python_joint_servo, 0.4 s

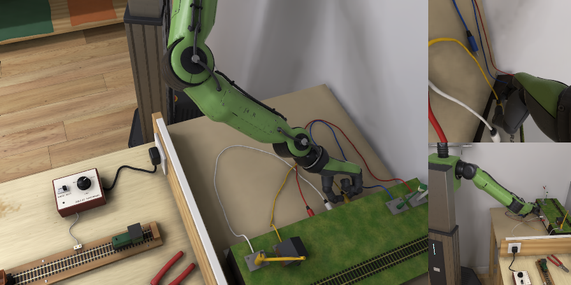R joints -22 62 79 -5 14, 441 -611 42, 37 -63 -68, 90 42 11, 2, tips 19 34 107, 19 57 108, 6 45 63, -10 43 56. Torso joints 747. Base. Camera 76 -1001 841, 4 55 -83, 100 4 7
arm.servo_j([-0.382, 1.085, 1.382, -0.095, 0.246])
arm.gripper.move(0.002)
arm.move_thumb(0.019, 0.034, 0.107)
arm.move_index(0.019, 0.057, 0.108)
arm.move_middle(0.006, 0.045, 0.063)
arm.move_ring(-0.010, 0.043, 0.056)
torso.move(0.747)
base.move(0.000, 0.000, 0.000)

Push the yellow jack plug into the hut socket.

arm.servo_j([-0.372, 1.085, 1.351, -0.065, 0.247])
arm.gripper.move(0.000)
arm.move_thumb(0.020, 0.055, 0.093)
arm.move_index(0.023, 0.036, 0.094)
arm.move_ring(-0.010, 0.044, 0.056)
